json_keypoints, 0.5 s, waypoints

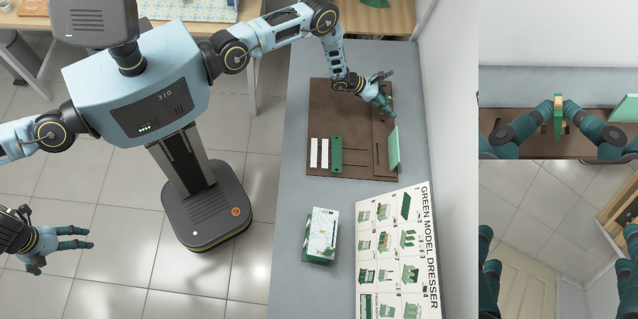R 314 -354 438, 0 0 -100, 0 100 0, 112, tips 19 -66 131, 19 66 131, -19 66 131, -19 -66 131. L 239 776 161, 51 75 -42, 83 -56 -1, 112, tips 18 92 115, 19 -92 115, -19 -9 129, -19 9 129. Base. Camera 673 15 1261, -40 13 -91, 46 88 -7
{"right": {"points": [314.4, -353.5, 558.4, 314.2, -419.5, 438.5, 314.1, -287.8, 438.4], "thumb": [18.6, -65.9, 131.2], "index": [18.6, 65.7, 131.2], "middle": [-18.6, 65.7, 131.2], "ring": [-18.6, -65.7, 131.2]}, "left": {"points": [178.5, 685.7, 212.1, 293.8, 738.9, 160.9, 184.8, 812.8, 161.7], "thumb": [18.5, 91.9, 115.0], "index": [18.6, -92.2, 115.0], "middle": [-18.6, -9.3, 129.0], "ring": [-18.6, 9.4, 129.2]}, "base": [0.0, 0.0, 0.000]}

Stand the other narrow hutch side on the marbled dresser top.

{"right": {"points": [314.6, -354.1, 558.3, 314.4, -420.0, 438.3, 314.4, -288.3, 438.3]}, "left": {"points": [243.9, 578.0, 249.8, 361.4, 626.9, 199.3, 255.2, 704.8, 199.5], "thumb": [18.1, 92.1, 115.2], "index": [18.6, -92.6, 114.7], "middle": [-18.6, 7.1, 120.3], "ring": [-18.6, -7.1, 120.5]}, "base": [0.1, -0.1, 0.000]}
